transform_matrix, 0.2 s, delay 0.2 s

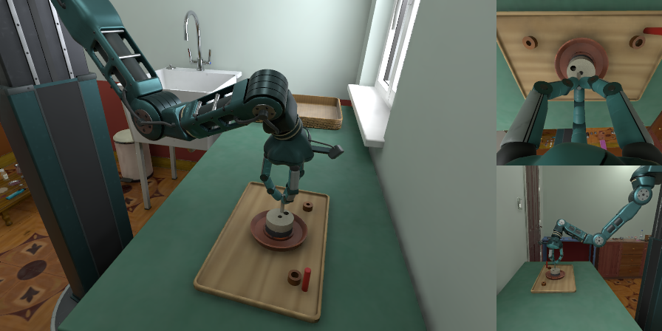R 568 67 871, 0 0 -100, -31 -95 0, 3, tips 0 -9 152, 8 4 152, -10 6 152. Base. Camera 739 -418 1223, -42 77 -48, 87 48 2
matrix: 0.952 -0.307 0.001 0.568 -0.307 -0.952 0.004 0.067 0.000 -0.005 -1.000 0.871; gripper: 0.003; thumb: 0.000 -0.009 0.152; index: 0.008 0.004 0.152; middle: -0.010 0.006 0.152
base: 0.000 0.000 0.000

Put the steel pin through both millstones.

matrix: 0.952 -0.305 -0.001 0.566 -0.305 -0.952 0.000 0.063 -0.001 0.001 -1.000 0.868; gripper: 0.000; thumb: 0.000 0.001 0.145; index: -0.008 -0.005 0.142; middle: 0.006 -0.003 0.142
